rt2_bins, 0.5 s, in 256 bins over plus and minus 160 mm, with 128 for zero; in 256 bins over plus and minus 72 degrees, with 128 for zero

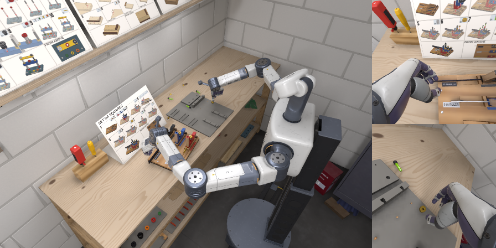R 530 -494 61, 1 0 -100, 0 -100 0, 19, tips 15 23 124, 15 71 125, 6 44 74, -10 40 66, -21 39 60. L 690 153 148, -13 -40 -91, -94 -25 24, 18, tips 15 -31 124, 21 -64 125, 4 -63 125, -12 -64 122, -27 -66 110. Base. Camera 172 970 1253, 26 -67 -70, -93 -36 -1

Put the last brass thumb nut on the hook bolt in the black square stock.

0 134 126 107 128 129 128 204 128 128 128 128 128 128 128 128 128 128 128 128 128 128 128 128 128 128 128 128 128 206 128 128 128 128 128 128 128 128 128 128 128 128 128 128 128 128 128 128
